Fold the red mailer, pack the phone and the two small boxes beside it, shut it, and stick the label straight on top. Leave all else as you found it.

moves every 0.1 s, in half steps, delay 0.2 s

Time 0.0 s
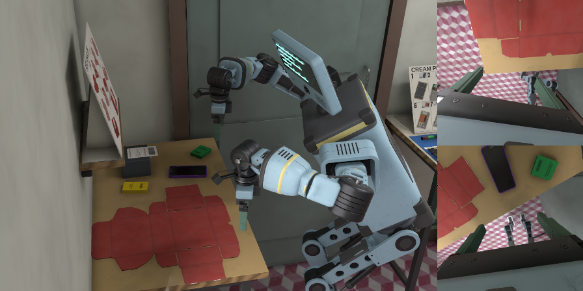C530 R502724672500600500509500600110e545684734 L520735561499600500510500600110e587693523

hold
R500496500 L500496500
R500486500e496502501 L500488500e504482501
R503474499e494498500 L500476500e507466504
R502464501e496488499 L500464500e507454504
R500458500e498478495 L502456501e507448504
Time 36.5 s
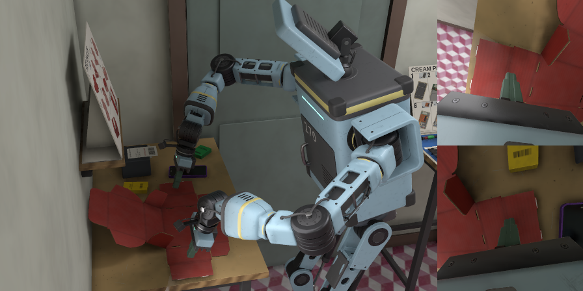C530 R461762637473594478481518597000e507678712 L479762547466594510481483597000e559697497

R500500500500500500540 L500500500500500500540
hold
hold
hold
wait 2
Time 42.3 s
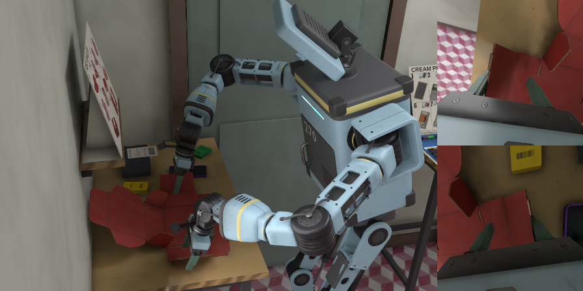C530 R461762635472594478482518597069e506678711 L477762544467594511482482597070e559697497

L500500500
R500500498500500500496 L500502500500500500496
L500502500
R500500498500500500496 L500502502500500500496
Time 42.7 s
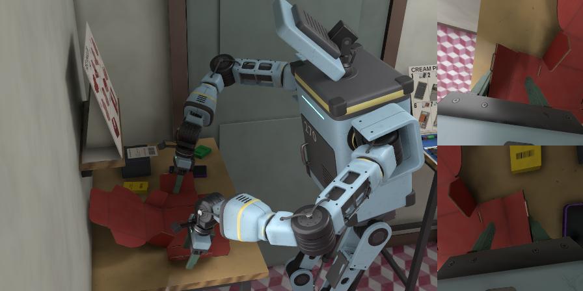C530 R461762636472594478482518597062e506678711 L477762544466594511482483597062e559697497

hold
R500502498500500500496 L500500500500500500496
Le496492500
R500500500500500500496 L500502500500500500496
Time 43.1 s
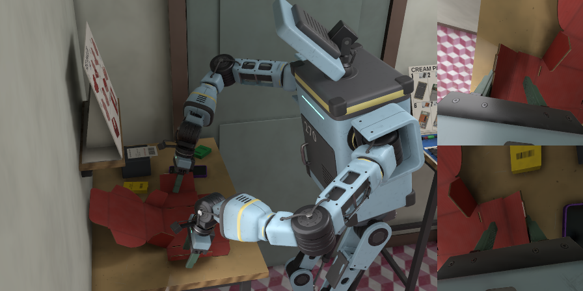C530 R461762635472594478482517597058e506678711 L477762544466594511482483597059e559697497

R500500500
R500500500500500500496 L500502502500500500496
hold
R500500498500500500496 L500500502500500500496
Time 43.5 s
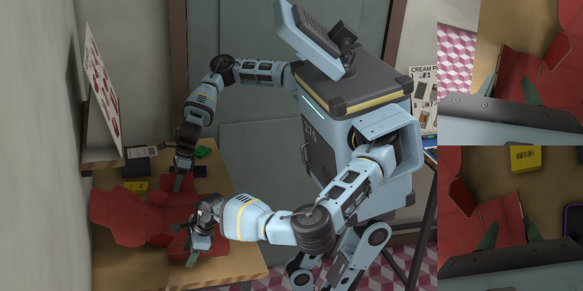C530 R461762636472594478482517597051e506678711 L477762544466594511482483597051e559696497

hold
R500500500500500500496 L500500500500500500496
R500502500
R500502500500500500496 L498500500500500500496
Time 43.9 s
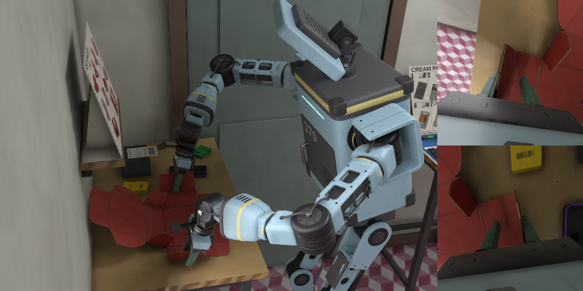C530 R461762635472594478482518597040e506678711 L477762545466594511482483597040e559696497

hold
R500500498500500500496 L500500500500500500496
hold
R500500500500500500496 L500502500500500500496
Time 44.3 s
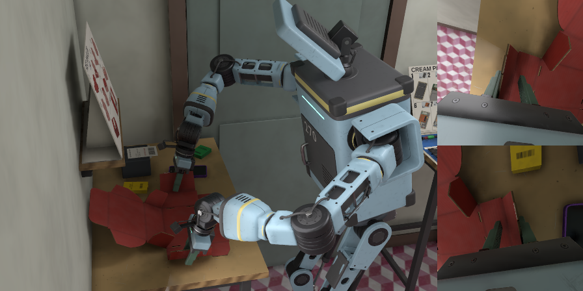C530 R461762636472594478482518597032e506678711 L477762544466594511482483597033e559696497

hold
R500500500502500500496 L500502502500500498496
L500500502
R500502498500500500496 L498500500500500500496
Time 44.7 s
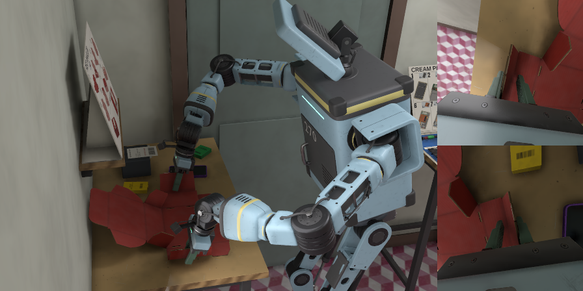C530 R461762636472594478482518597025e506678711 L477762544466594511483482597025e559696497

L498500500
R500500500500502500496 L500500500500500500496
hold
R500500500500500500496 L500500500498500500496
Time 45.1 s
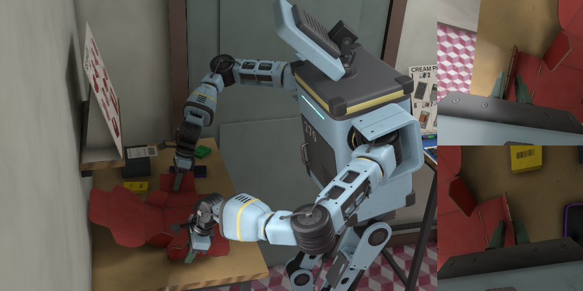C530 R461762635473594478482518597017e506678711 L477762544467594511482482597017e559696497

hold
R500502500500500500496 L500502500500500500496
hold
R498500502502500500497 L500500498500498500497
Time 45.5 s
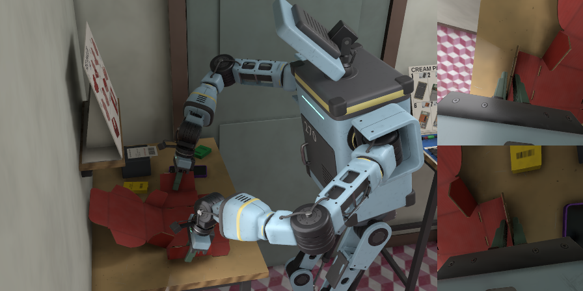C530 R461762635473593478482518597010e506678711 L477762545467594511483483597010e559696497

hold
R498500504502500500497 L500500494498500500497
hold
R498502506
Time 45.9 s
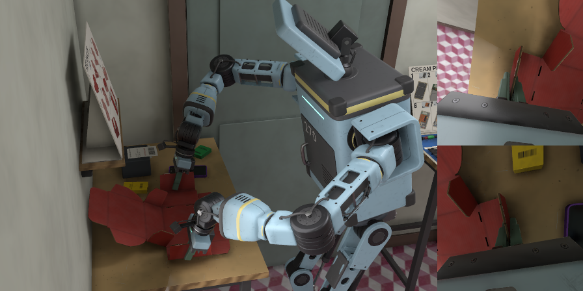C530 R461762635473593477482518597003e506678711 L477762546466593512483481597003e559696497

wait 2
R500490498524500505505 L500490502474500496505
R501476490547500507500e471464424 L499474510451500491500
R501458480547500509500e471454414 L493454520451500493500
R502450474534500506500 L494446526468500494500
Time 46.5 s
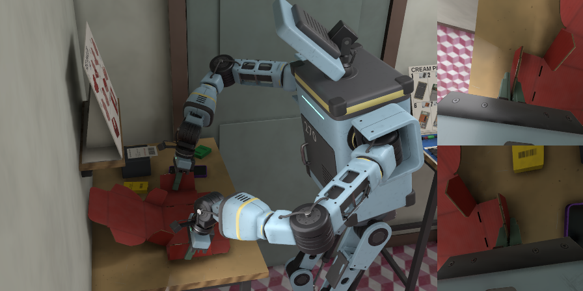C530 R461761634472594483482513598002e505677708 L477761546468594506482488598002e557695499

R506448468518500503500 L494446536484500497500
R506448462 L493448545
R509460455498500500500 L491462553502502500500
R509470447496500498500 L489474559504502500500e476486535
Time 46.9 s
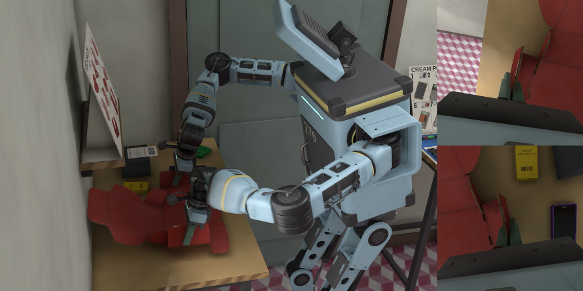C530 R462752629467594507482486597003e501669693 L476751551472594482482514597003e546689508

R509480441496500498500 L488484563504500502500e476490539
R509488443494500500500 L490492561504500502500e478498539
R508496463 L494502540e487504525
R501500490496500498521 L499502510506500502521
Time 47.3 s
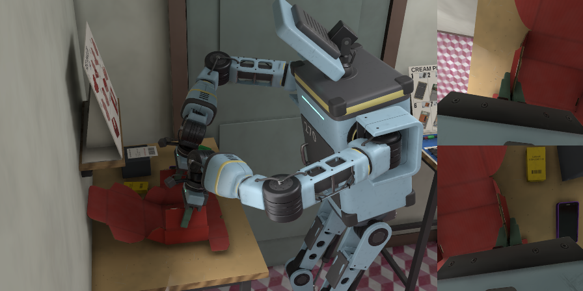C530 R463745619468594506483488598003e500666686 L473744563472594483482512598003e541686516

R495502524484500497500 L504498474518500503500
R493508551470500496500e514508599 L511500445530500504500
R492514563462500494500 L514510433536500506500
R491518559464500494500 L512516437537500508500
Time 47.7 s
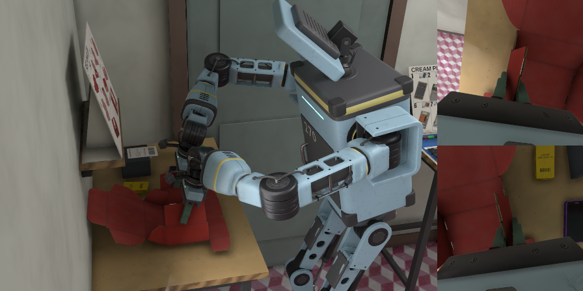C530 R464744616469595501482493598018e500667687 L473744566471595489482506598023e541687515

R494514536478500495500 L508512459522500505500
hold
hold
R500502500
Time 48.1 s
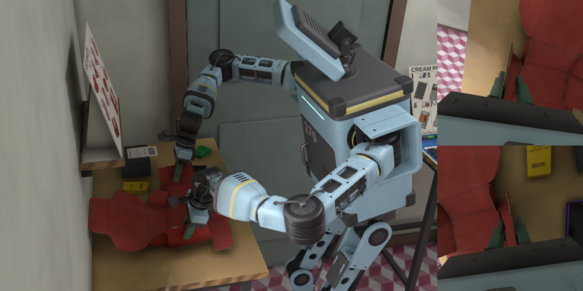C530 R462747628472594479483517597024e505671707 L475746554466594510482483597024e554691500

L500502500
hold
L500502500
hold
hold
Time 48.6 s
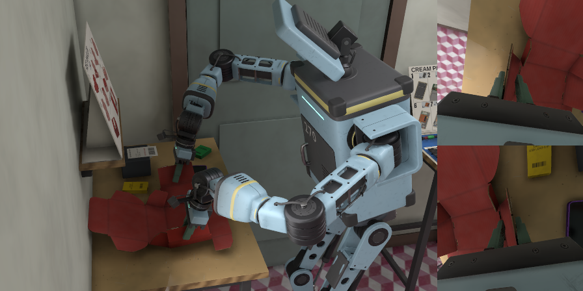C530 R462747627473594478483517597024e505671707 L475746553466594510482483597024e554691500

hold
R551498509500500500505 L553498511500500500505
R603498516502500500540e518490539 L603500520500500498540e542498459
R625508513510500503540e509492517 L624512527490500497540e534500470
R612524503518500505540e493502480 L608528530482500497540e510508493
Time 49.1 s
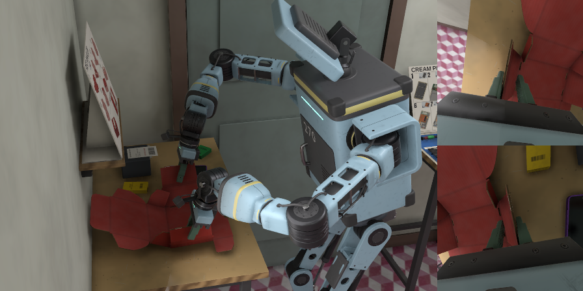C530 R466748628473594479483517597026e505671709 L479747554467594510482483597028e556692498

R569548484514500501540 L562550532488500497540
R522556471504500498535 L514558531498500498533
R499540476498500498500 L493542522
R499520488 L495522512
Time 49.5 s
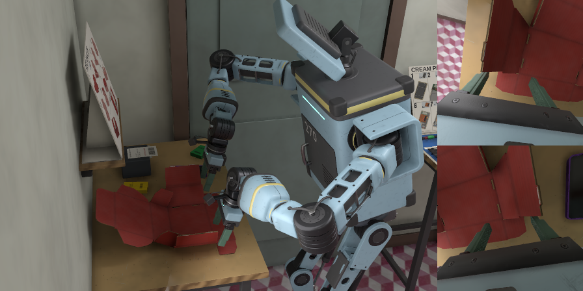C530 R488754628471595487482508598091e505672708 L500754562468595503482491598092e560694495

R502506496
hold
hold
hold
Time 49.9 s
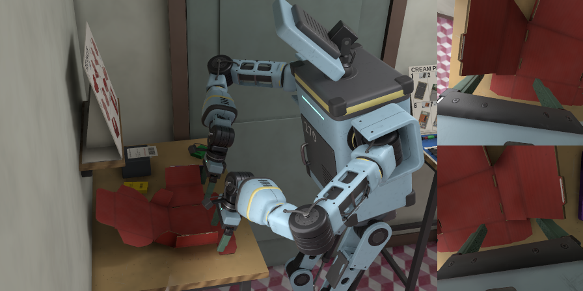C530 R488758625471595486482509598104e504676704 L499758564468595503482491598104e558697498

R500500500
hold
L502498500
hold
hold
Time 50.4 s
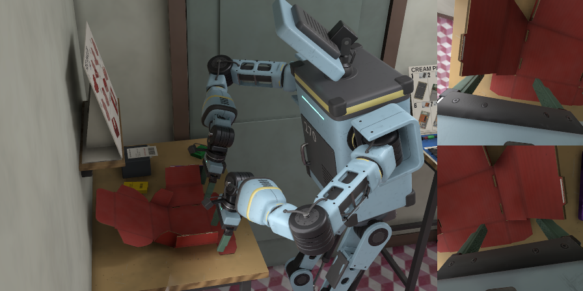C530 R488758625471595486482509598104e504676704 L499758564468595503482491598104e558697498

hold
R524510507 L522510507
R545522513 L543522513
R537532508e502518502 L537532512
R514534499e497516490 L513534509
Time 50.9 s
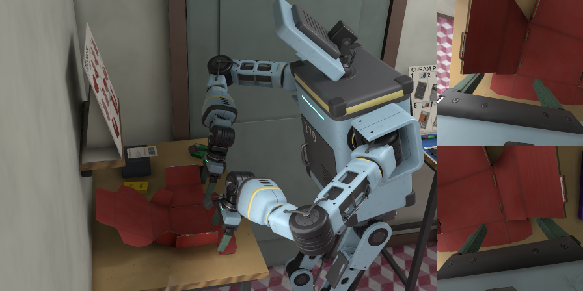C530 R490759626471595486482509598104e504677705 L500759564468595503482491598104e559698497

R502532494500498500500 L500534506
R500528494 L498528504
R501512488 L497510512
R505506480 L495504522
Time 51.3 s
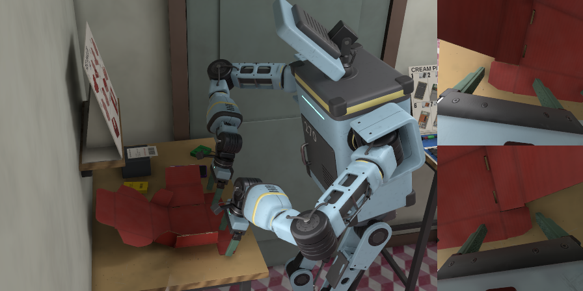C530 R495765626471595486482509598104e504681704 L505765566468595503482491598104e560702498

R505500478 L495500520
R501492486 L497492512e496492500
R501480490492500498500 L498480508508500502500e502486492
R501466488490500499500 L499466510510502503500
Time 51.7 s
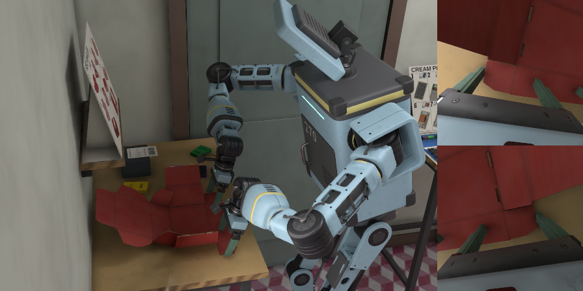C530 R495767624471595488482507598105e503682701 L505767569469595501481493598105e558703501

R503462486488500499500 L499462514512502503500
R501462486488498499500 L497462514512500503500
R498486508488498497500 L502486492510500501500
R496512532490500497491e519504547 L506514470510502499492
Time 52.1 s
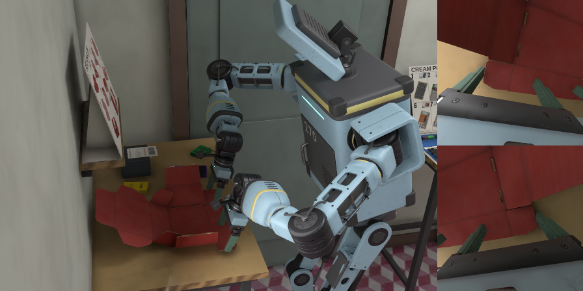C530 R495762623471594484483511598105e503679703 L504761569467594505482488598105e559700499

R496532534492500498500e518512541 L506530468510500501500
R497534518492500500494e514520525 L503534482508500502492
R502524494e502518500 L500524506506500502500
R503506478496500498494e493508484 L495506522504500502494
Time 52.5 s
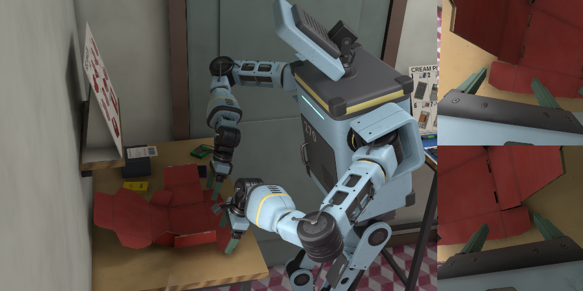C530 R494763628473594477482518597096e506680711 L505762565466593512482482597096e564700494

R503486478490500499500 L495486520508500502500
R501472488482500497500 L497472512516500503500
R503460484476498497500 L499460516524502505500
R503462480476498495500 L499462520526502504500
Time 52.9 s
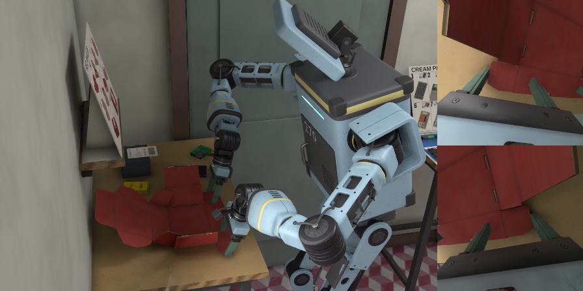C530 R494765626473593475483521596086e507682711 L505765566466593514481479596085e565702494

R505468476478498495500 L498468526522502503500
R502472472482500497500 L496474528518500503500
R504482470490500499500 L494482530
R506488466 L494490532504500500500
